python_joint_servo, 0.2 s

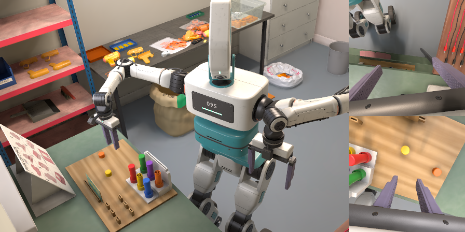R joints 111 85 -107 113 -86 92 32, 371 -422 148, 0 1 -100, -8 -100 -1, 47. L joints 9 119 14 128 -53 89 -141, 289 333 285, 0 0 -100, 0 100 0, 128. Torso joints 315. Base. Camera 1161 690 1259, -60 -53 -60, -61 79 -9
right.servo_j([1.937, 1.477, -1.870, 1.972, -1.507, 1.614, 0.567])
right.gripper.move(0.047)
left.servo_j([0.154, 2.084, 0.240, 2.232, -0.926, 1.551, -2.462])
left.gripper.move(0.128)
torso.move(0.315)
base.move(0.000, 0.000, 0.000)

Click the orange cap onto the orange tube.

right.servo_j([1.886, 1.533, -1.876, 1.861, -1.557, 1.574, 0.402])
left.servo_j([0.153, 2.085, 0.241, 2.233, -0.926, 1.551, -2.462])
